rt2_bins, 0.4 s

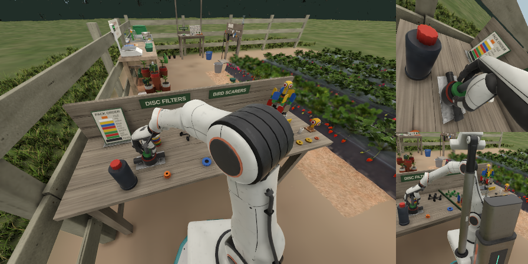R 512 411 87, 2 3 -100, 42 90 3, 49, tips 21 29 177, 35 98 178, 9 101 178, -15 61 79, -31 60 72. Base. Camera 24 153 670, 73 -4 -68, -6 -100 0

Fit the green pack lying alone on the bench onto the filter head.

0 129 128 144 127 130 131 130 128 122 128 127 138 128 128 137 128 128 125 136 128 126 134 128 128 128
